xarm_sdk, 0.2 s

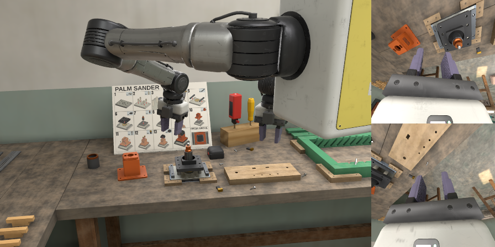R 321 -5 178, 0 1 -100, -73 -68 -1, 37. L 524 266 176, 10 7 -99, -72 -69 -12, 41. Base. Camera -525 550 564, 90 -29 -32, -31 -95 -2
right.set_servo_cartesian([321.2, -5.0, 178.4, -179.7, 0.4, -47.1])
right.set_gripper_position(333)
left.set_servo_cartesian([523.7, 266.1, 175.8, -173.1, -1.1, -46.4])
left.set_gripper_position(373)
base.move(0.0, 0.0, 0.0)

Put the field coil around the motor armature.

right.set_servo_cartesian([320.3, -6.1, 178.5, -180.0, 0.3, -47.2])
left.set_servo_cartesian([554.9, 316.9, 177.6, -166.4, 1.5, -62.9])
left.set_gripper_position(543)
base.move(-0.1, -0.1, 0.0)
